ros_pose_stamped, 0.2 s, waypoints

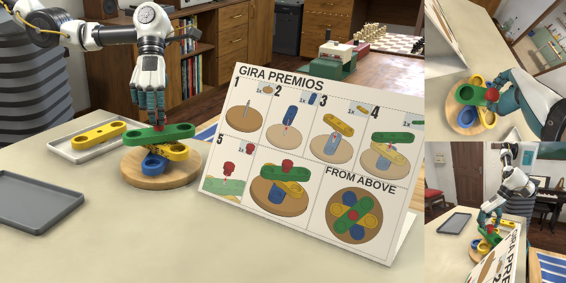R 616 -396 142, 0 0 -100, 15 -99 0, 33, tips 15 22 124, 24 70 125, 6 70 125, -10 40 67, -22 39 60. Base. Camera 885 -1313 544, -14 89 -44, 99 15 0
pose: {position: {x: 0.6161, y: -0.3958, z: 0.1416}, orientation: {x: -0.997, y: -0.075, z: -0.002, w: 0.000}}
gripper: {position: 0.0326}
thumb: {thumb_x: 0.0153, thumb_y: 0.0224, thumb_z: 0.1242}
index: {index_x: 0.0239, index_y: 0.0697, index_z: 0.1253}
middle: {middle_x: 0.0064, middle_y: 0.0702, middle_z: 0.1255}
ring: {ring_x: -0.0100, ring_y: 0.0401, ring_z: 0.0665}
little: {little_x: -0.0215, little_y: 0.0392, little_z: 0.0601}
base: {forward: 0.0000, left: 0.0000, turn_left: 0.000}

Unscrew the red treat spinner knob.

pose: {position: {x: 0.6162, y: -0.3950, z: 0.1408}, orientation: {x: -0.996, y: -0.093, z: -0.002, w: 0.001}}
gripper: {position: 0.0153}
thumb: {thumb_x: 0.0163, thumb_y: 0.0392, thumb_z: 0.1202}
index: {index_x: 0.0228, index_y: 0.0639, index_z: 0.1238}
middle: {middle_x: 0.0059, middle_y: 0.0639, middle_z: 0.1229}
ring: {ring_x: -0.0100, ring_y: 0.0401, ring_z: 0.0644}
little: {little_x: -0.0210, little_y: 0.0392, little_z: 0.0580}
base: {forward: 0.0001, left: -0.0001, turn_left: 0.000}
